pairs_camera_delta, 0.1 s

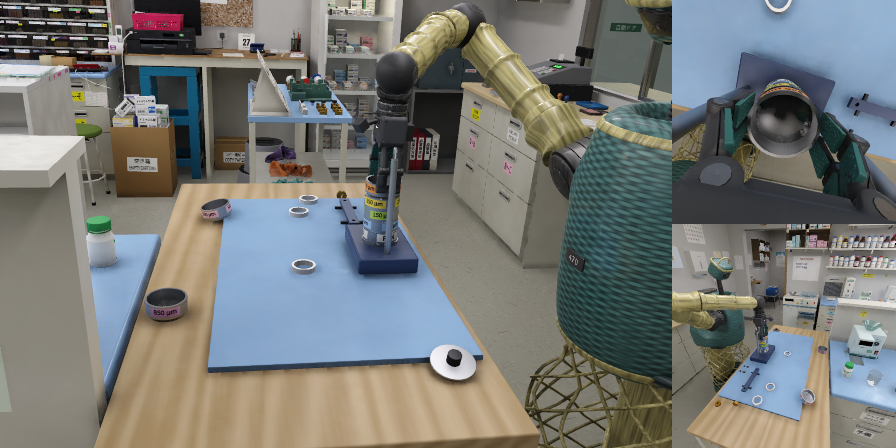R 104 -94 1293, -8 92 37, -13 -38 92, 75. Base. Camera 581, 4 -93 -37

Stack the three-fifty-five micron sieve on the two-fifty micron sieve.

position x=-2 y=+5 z=+2 rotation rx=-0.4 ry=+0.6 rz=-1.6 grip=-9 | base forward=+0 left=+0 turn_left=+0.0
